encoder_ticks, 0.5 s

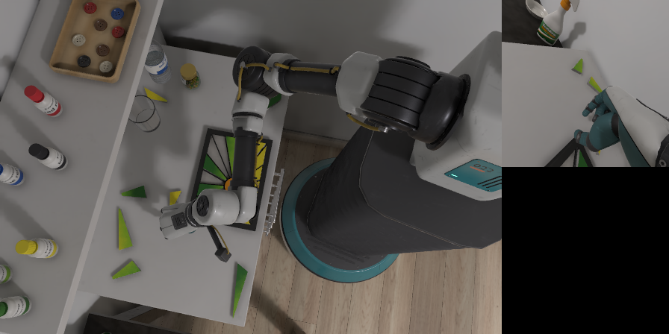R joints -23 51 113 7 -76 71, 326 -506 50, -10 -11 -99, 66 -75 1, 15, tips 15 26 125, 15 69 126, 6 43 74, -10 40 66, -21 39 60. Torso joints 438. Base. Camera 343 -302 1038, -23 -10 -97, -38 92 -1
1785,2631,3335,2131,1182,2860,15,15,26,125,15,69,126,6,43,74,-10,40,66,-21,39,60,438,0,0,2048

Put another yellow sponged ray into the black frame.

1776,2674,3254,2194,1046,3118,15,15,26,125,15,68,126,6,44,74,-10,40,66,-21,39,60,438,0,0,2048
